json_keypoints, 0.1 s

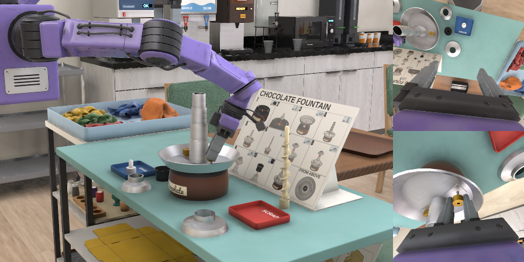R 496 -328 131, -36 22 -91, -51 -86 0, 25. L 535 -11 462, 0 0 -100, 0 100 0, 94. Base. Camera -311 -1543 537, 51 83 -23, 85 -53 0
{"right": {"points": [539.4, -353.8, 239.4, 507.8, -308.2, 130.6, 484.6, -346.8, 130.5]}, "left": {"points": [534.6, -10.9, 582.2, 534.7, 46.1, 462.1, 534.6, -67.9, 462.2]}, "base": [0.0, 0.0, 0.000]}

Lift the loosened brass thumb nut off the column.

{"right": {"points": [539.6, -353.8, 243.1, 505.4, -312.5, 134.3, 487.3, -342.6, 134.2]}, "left": {"points": [534.4, -10.7, 582.2, 534.4, 46.2, 462.2, 534.4, -67.8, 462.3]}, "base": [0.0, 0.0, -0.001]}
